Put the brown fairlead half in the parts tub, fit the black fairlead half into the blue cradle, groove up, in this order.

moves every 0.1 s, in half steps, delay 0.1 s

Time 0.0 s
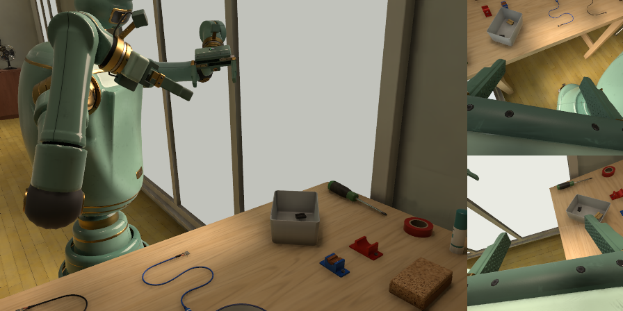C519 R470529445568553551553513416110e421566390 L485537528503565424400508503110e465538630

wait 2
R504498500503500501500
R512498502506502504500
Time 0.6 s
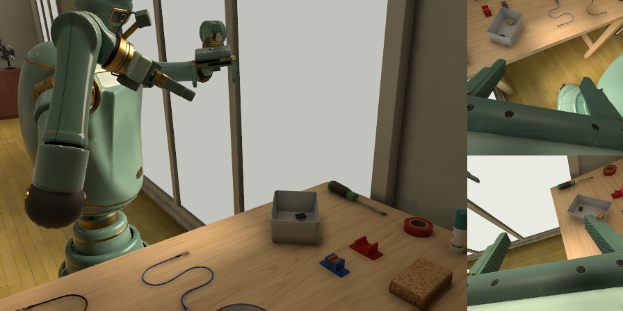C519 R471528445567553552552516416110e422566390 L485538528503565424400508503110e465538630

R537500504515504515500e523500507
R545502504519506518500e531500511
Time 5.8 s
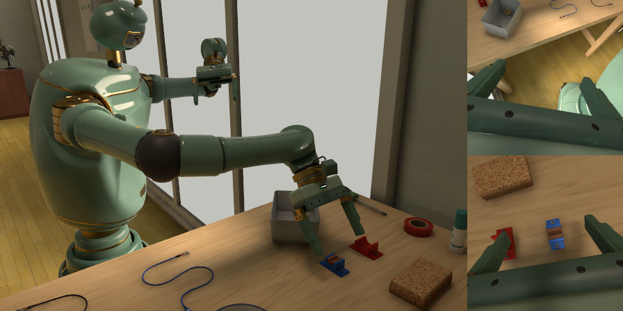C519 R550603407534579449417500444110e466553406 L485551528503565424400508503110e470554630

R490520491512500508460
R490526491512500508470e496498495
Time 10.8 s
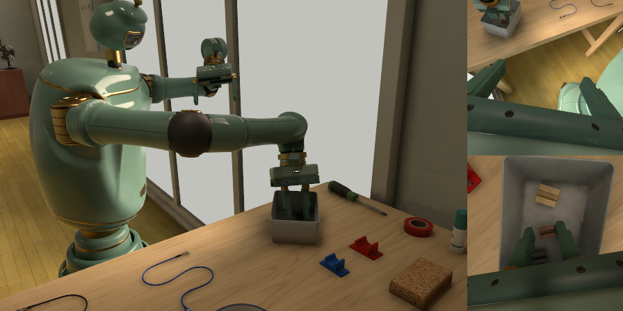C519 R535611446506592462401500486033e477547422 L485551528503565424400508503110e470554630

R519498553519500503500
R514500542514500503500
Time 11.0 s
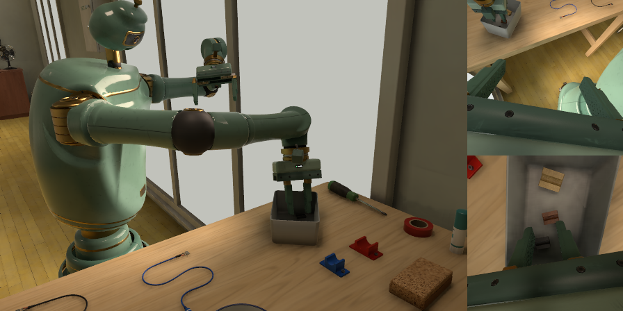C519 R538609452504595469401500486033e478547425 L485551528503565424400508503110e470554630

R506500524509500500500
hold
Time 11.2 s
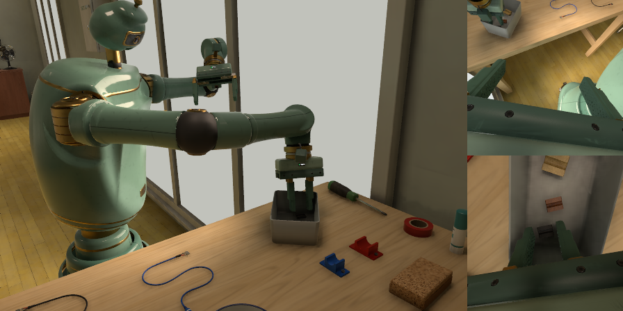C519 R539609456503596474401499486033e479548428 L485551528503565424400508503110e470554630

hold
hold
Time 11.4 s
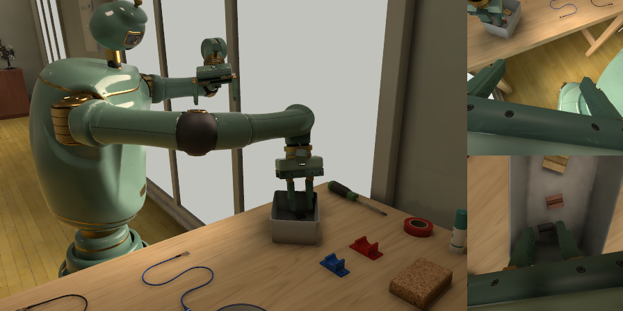C519 R539609456504597474401500486033e479548428 L485551528503565424400508503110e470554630

R500508500
R498518501
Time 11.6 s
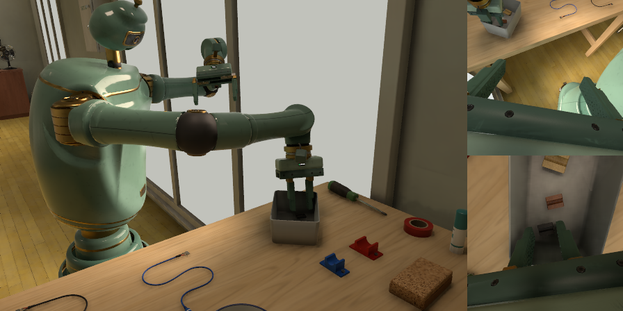C519 R539609456504597474401500486033e479548428 L485551528503565424400508503110e470554630

R498522501
R498518501
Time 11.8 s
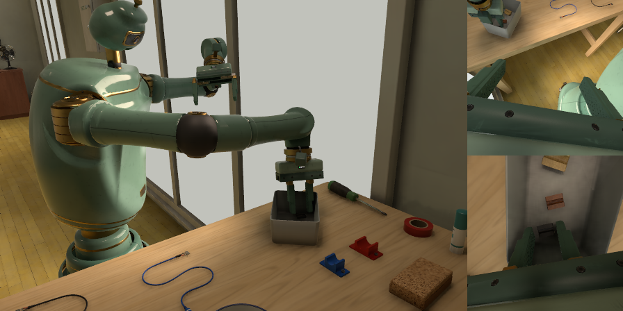C519 R539611456504597474401500486033e479550428 L485551528503565424400508503110e470554630

R500510500
hold
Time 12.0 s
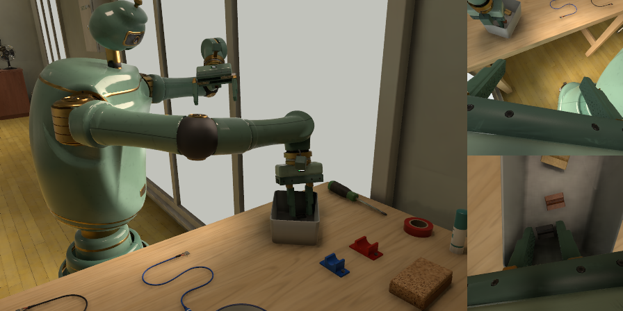C519 R539613457504597474401500486033e479551428 L485551528503565424400508503110e470554630

hold
R498498501500498500486
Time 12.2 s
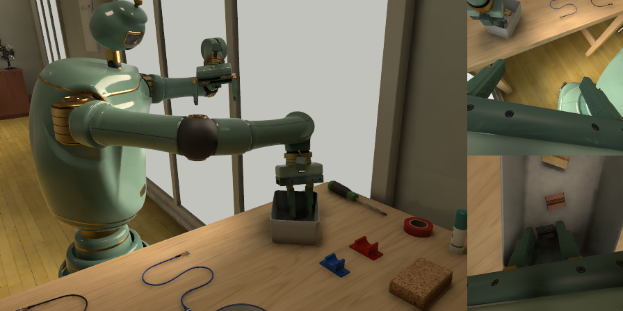C519 R539614457504597474401500486033e479551428 L485551528503565424400508503110e470554630

hold
R500498500500500500500
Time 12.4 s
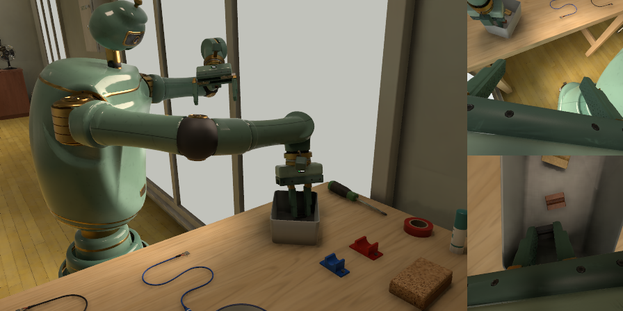C519 R539614457504597474401500486024e479551428 L485551528503565424400508503110e470554630

hold
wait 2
R497478497
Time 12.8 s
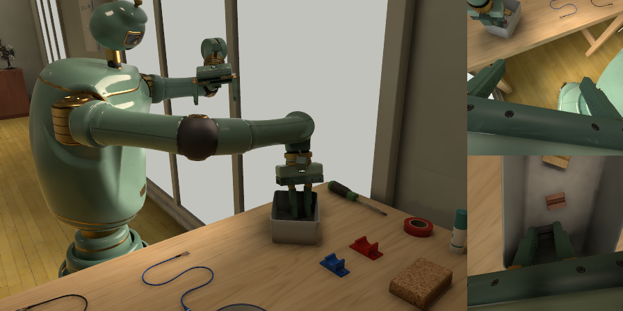C519 R539614457504597474401500486024e479551428 L485551528503565424400508503110e470554630

R495454493499498498500
R496430491495492498500
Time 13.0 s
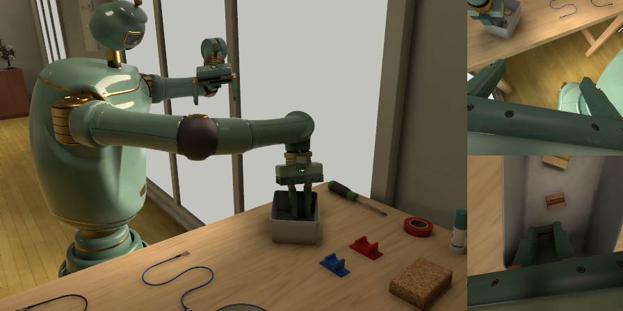C519 R539614457504597474401500486024e479550428 L485551528503565424400508503110e470554630

R497422484490484498500
R505434456489480500500
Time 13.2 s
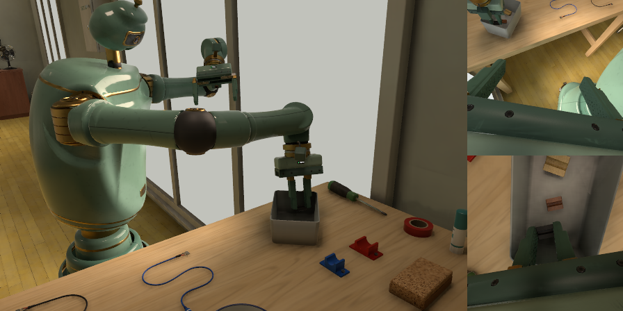C519 R539606455506596473401501483024e479546427 L485551528503565424400508503110e470554630

R513456425493478499500
R517480403497480499500
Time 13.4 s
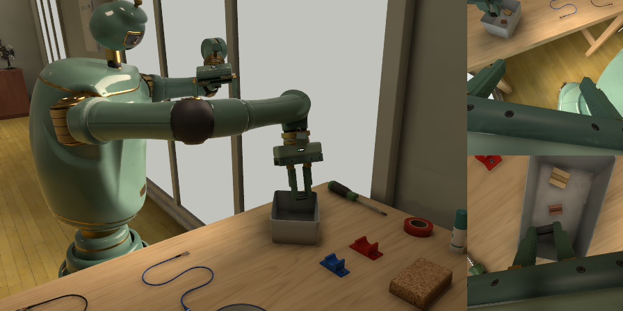C519 R539598452508595470403500476024e478541425 L485551529503565424400508503110e470554630

R519492398500482500500
R519498398500484500500
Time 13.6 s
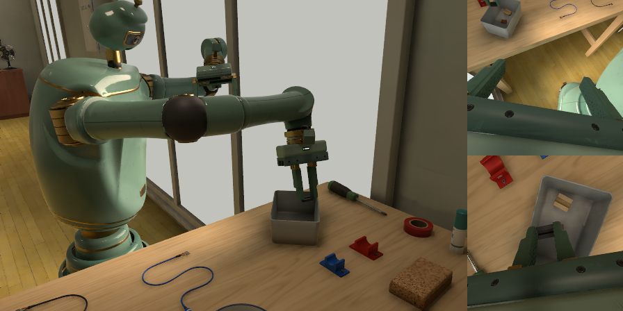C519 R541596442510595470405500468024e475539419 L485551528503565424400508503110e470554630

R519498398499484498500
R519500398499482498500
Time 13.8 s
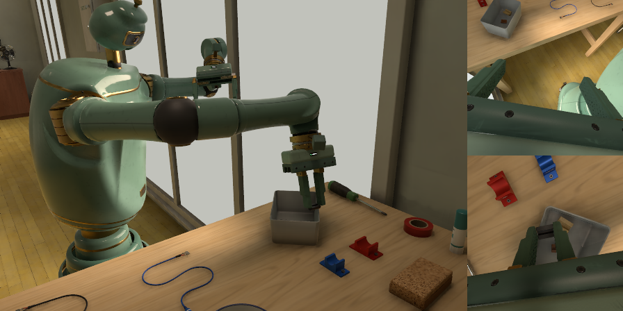C519 R542596434511595470407500464024e472540415 L485551528503565424400508503110e470554630

R520502400500482500500
R516520412503482501500
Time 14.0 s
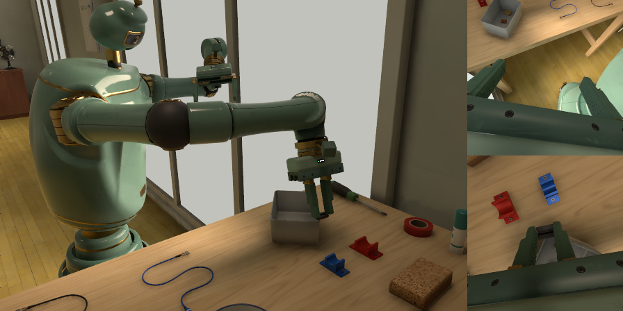C519 R545596420514595471410500457024e470540411 L485551528503565424400508503110e470554630

R512540432505482502500
R507550462508486503500
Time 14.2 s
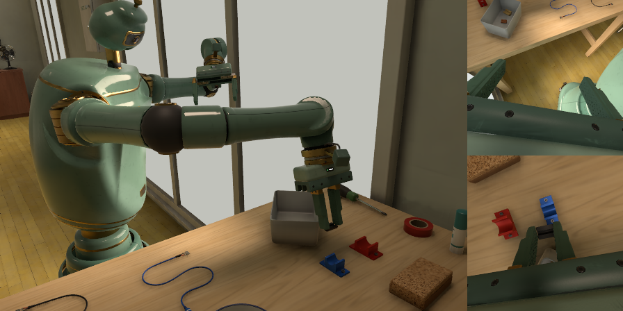C519 R547597411515595473413500451024e468542409 L485551528503565424400508503110e470554630

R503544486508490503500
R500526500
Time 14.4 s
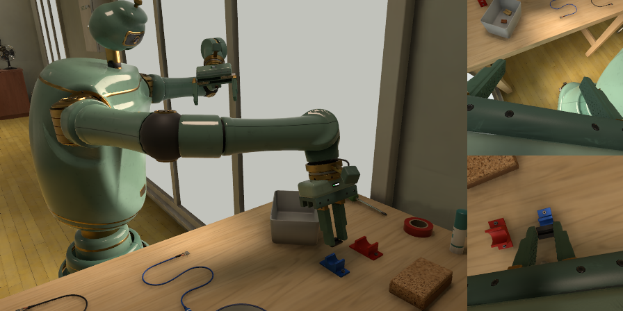C519 R547603406515596476416500446024e468545409 L485551528503565424400508503110e470554630

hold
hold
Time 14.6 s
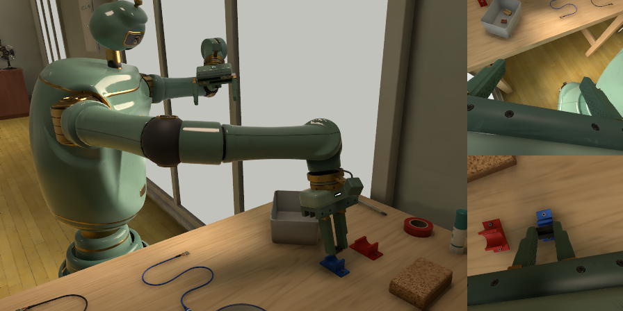C519 R548606405514597479417500444024e468547409 L485551528503565424400508503110e470554630

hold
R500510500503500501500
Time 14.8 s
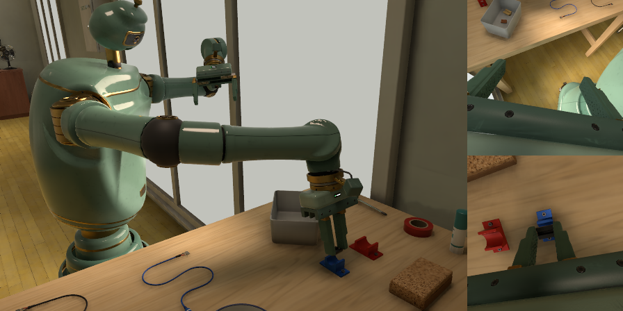C519 R548606406515597478417500444024e468547409 L485551528503565424400508503110e470554630

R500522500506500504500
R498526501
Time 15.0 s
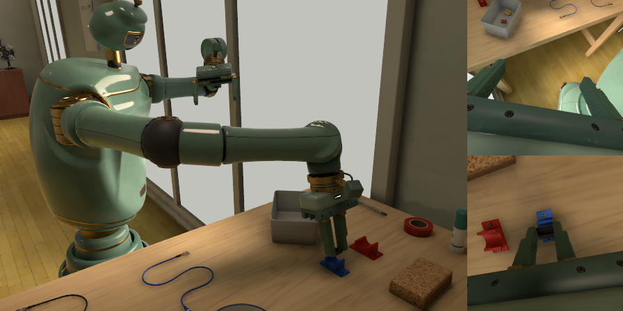C519 R548607406514597479417500444024e468547409 L485551528503565424400508503110e470554630

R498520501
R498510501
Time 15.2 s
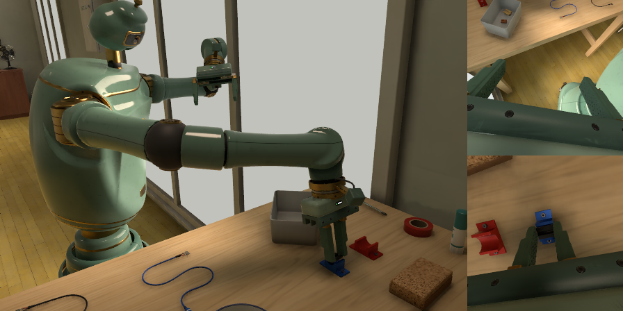C519 R548611406513597481417500444024e469549410 L485551528503565424400508503110e470554630

hold
hold
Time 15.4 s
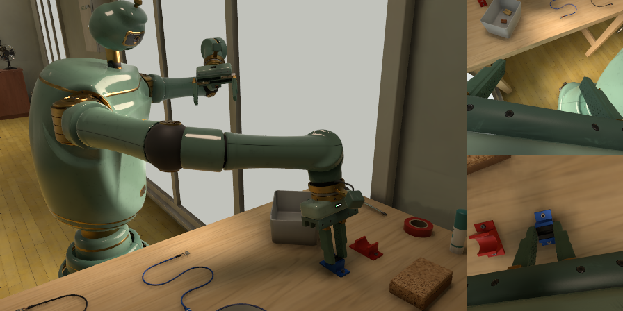C519 R547611406513597481417500444024e469550410 L485551528503565424400508503110e470554630

R500500500500500500510
hold
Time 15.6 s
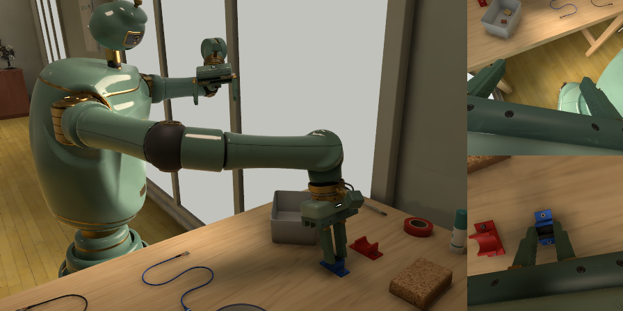C519 R547611406513597481417500444024e469550410 L485551528503565424400508503110e470554630

hold
hold
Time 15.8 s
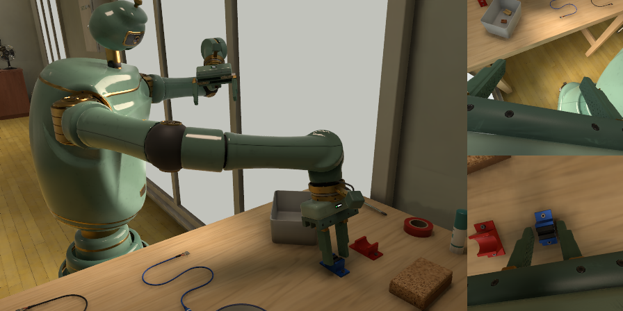C519 R548611406513597481417500444034e469550410 L485551528503565424400508503110e470554630

R498492501502500499500
R500480500504500498500
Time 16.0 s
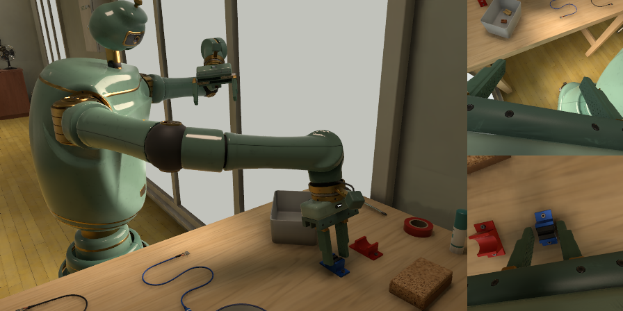C519 R548611406513597481417500444034e469550410 L485551528503565424400508503110e470554630

R501476502512498497490
R502486506524498494500
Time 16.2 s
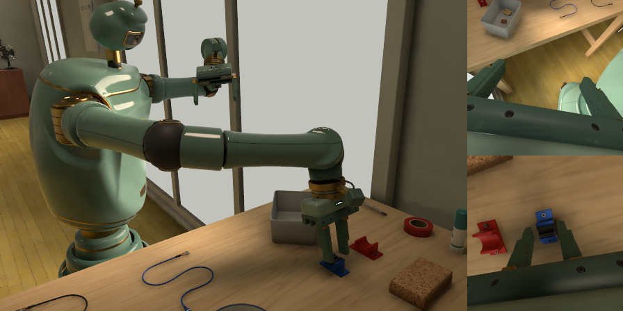C519 R548609406514598483417502444034e469549409 L485551528503565424400508503110e470554630

R505496507530498494483
R505500507533498495500
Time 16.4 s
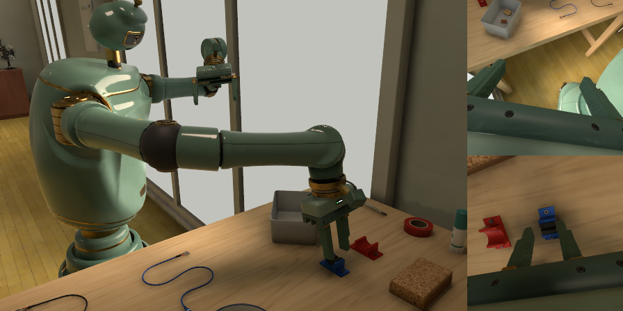C519 R548608406515598490418507444034e468549408 L485551528503565424400508503110e470554630

R505498507530498494479
R502498506524498494500
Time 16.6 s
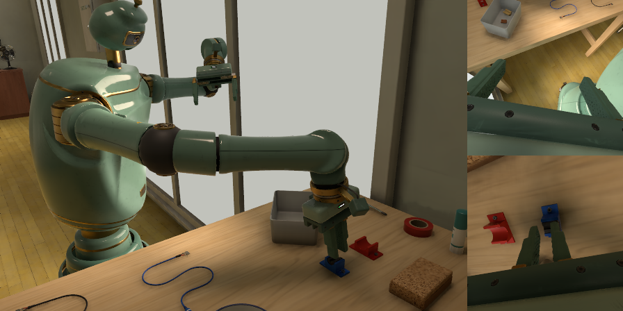C519 R549608407518598504418517445013e467550408 L485551528503565424400508503110e470554630

R502502504515498495500
R501510502
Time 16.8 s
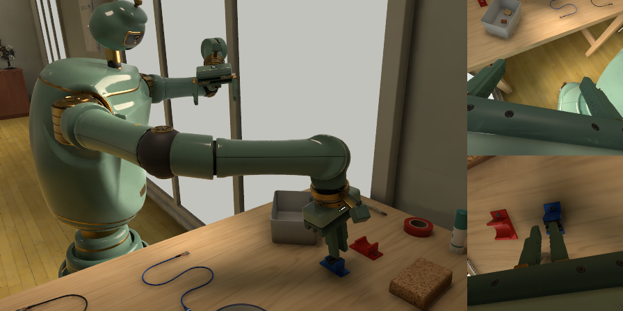C519 R549608407519598510419522446013e466551407 L485551528503565424400508503110e470554630

R500514500502500499500
hold
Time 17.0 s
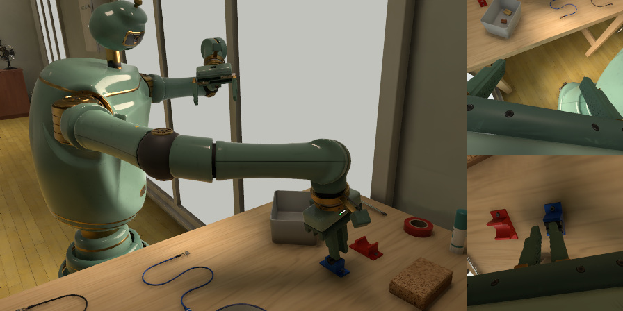C519 R549610408520597513420524446013e466552407 L485551528503565424400508503110e470554630

hold
hold
R498484501497500499500
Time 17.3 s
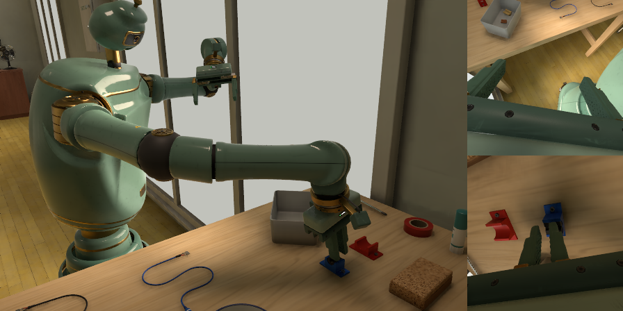C519 R549610408520597513420524446013e466553407 L485551528503565424400508503110e470554630

R496464502493500499510
R494452502483502496500
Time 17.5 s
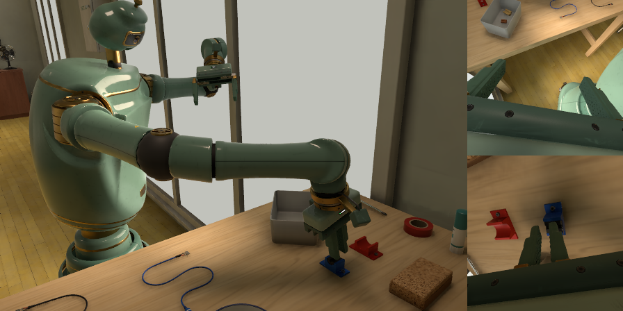C519 R549608408521597512420524446013e466552407 L485551528503565424400508503110e470554630

R493454503472504495514
R493456503467504495500
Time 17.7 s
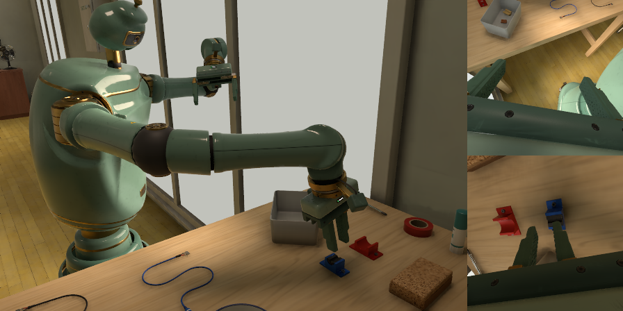C519 R549603408522597505419521445033e465549405 L485551528503565424400508503110e470554630

R491454504465504495510
R491452504465504495500
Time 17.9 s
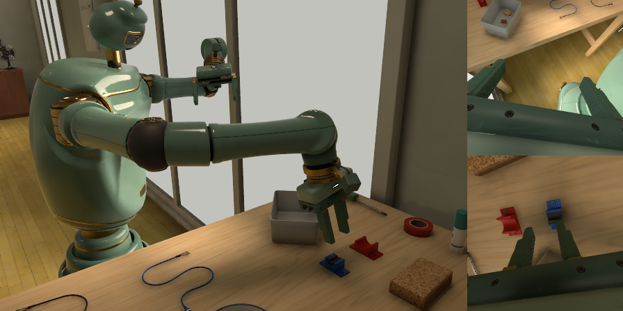C519 R548599408524597493419516444043e463546403 L485551528503565424400508503110e470554630

R491452504465504495508
R491454504467504495500
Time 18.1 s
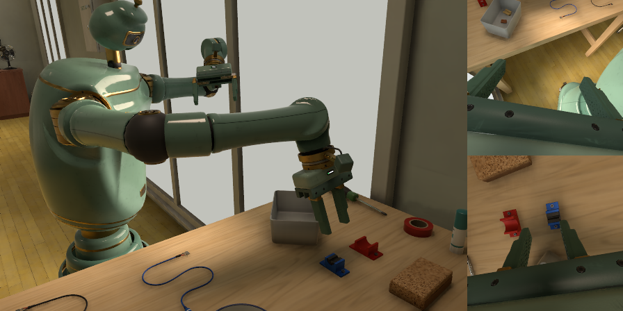C519 R547594409526595480418510443051e463543403 L485551528503565424400508503110e470554630

R493458503469504494504
R493466503474502496500
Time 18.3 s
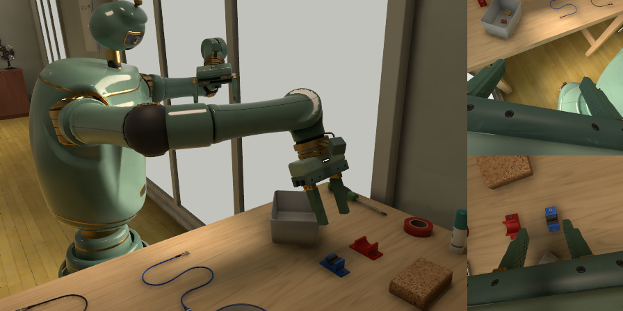C519 R546589409527591469418505444055e463540403 L485551528503565424400508503110e470554630

R494476502482502499500
R496486502491502500500
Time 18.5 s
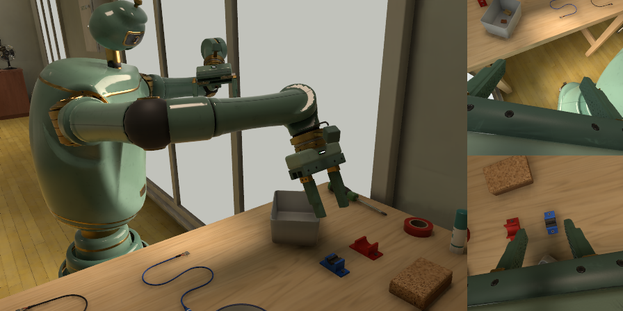C519 R546586410528588461417502444055e463537404 L485551528503565424400508503110e470554630

hold
hold
